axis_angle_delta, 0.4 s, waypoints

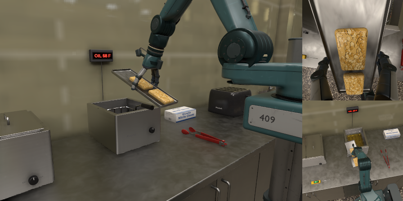R 134 -510 346, 7 -36 -93, -98 -19 0, 105, tips 0 -59 123, 10 60 124, -10 60 124. Camera 632 139 461, -62 -76 -21, -77 63 0

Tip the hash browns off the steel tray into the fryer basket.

position: -6.1 -7.9 2.8; rotation: -0.98 -0.21 0.02 11.9; gripper: 9.0; thumb: 0.0 3.0 0.3; index: 0.0 -2.5 0.5; middle: 0.0 -2.5 0.5
